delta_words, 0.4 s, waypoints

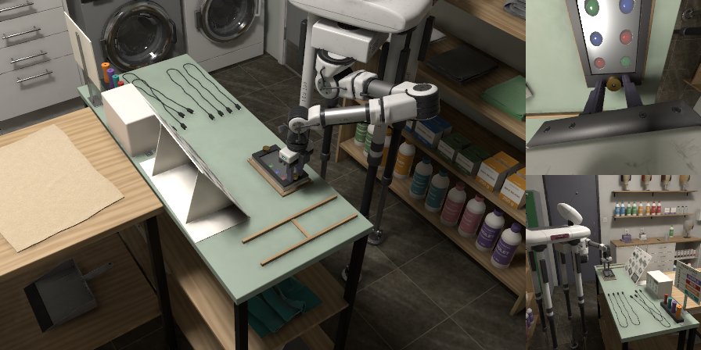R 122 1233 1351, 0 100 1, 72 0 69, 32. Base. Camera 1287, 1 68 74, 100 -2 0

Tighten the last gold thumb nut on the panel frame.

R right 0 tipaway 0 close 32 B500500500
